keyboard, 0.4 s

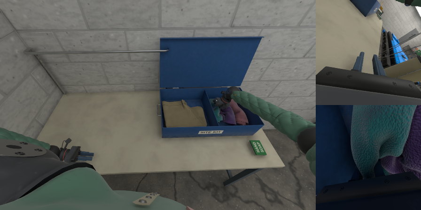R 439 831 659, -38 93 -2, 93 38 4, 27. L -402 810 288, 94 33 4, 20 -47 -86, 26. Base. Head 20 49. Camera 860, 0 76 65, 100 0 0

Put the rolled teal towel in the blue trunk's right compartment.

R> f1 x1
